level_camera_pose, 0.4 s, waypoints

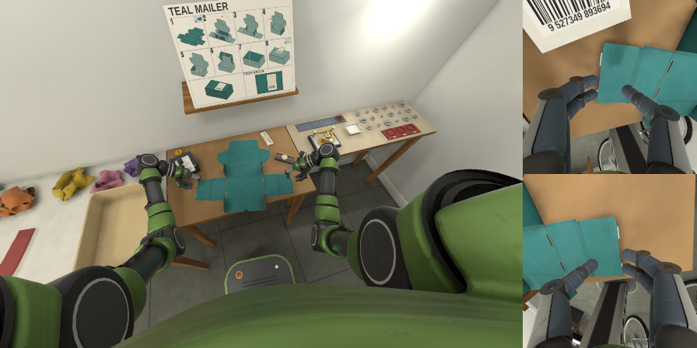R 165 789 454, -25 97 -1, 97 25 1, 33, tips 0 -26 145, 12 25 147, -12 25 146. L -341 790 413, 24 97 4, 96 -25 15, 33, tips 0 26 146, 12 -25 147, -12 -25 147. Base. Camera 851, 0 86 52, 100 0 0
R541697364475597499597525501033t500500500i500500500m500500500 L415697353524597504596475515033t500500500i500500500m500500500 B500500500

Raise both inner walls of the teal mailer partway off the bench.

R541708363477597499597523501034 L416708353522597504596478515034
